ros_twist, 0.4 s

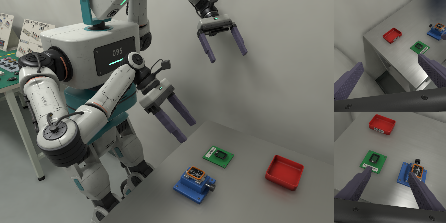R 466 -53 129, 69 12 -71, 19 -98 1, 86. L 458 272 279, 66 -41 -63, -59 -80 -11, 128. Base. Camera 735 -587 556, -46 72 -52, 84 54 1

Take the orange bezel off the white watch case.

right_twist: {linear: {x: -0.013, y: 0.011, z: -0.044}, angular: {x: 0.02, y: 0.03, z: -0.14}}
right_gripper: {position: 0.086}
left_twist: {linear: {x: 0.000, y: 0.000, z: 0.000}, angular: {x: 0.00, y: 0.00, z: 0.00}}
left_gripper: {position: 0.128}
cmd_vel: {linear: {x: 0.000, y: 0.000}, angular: {z: 0.000}}
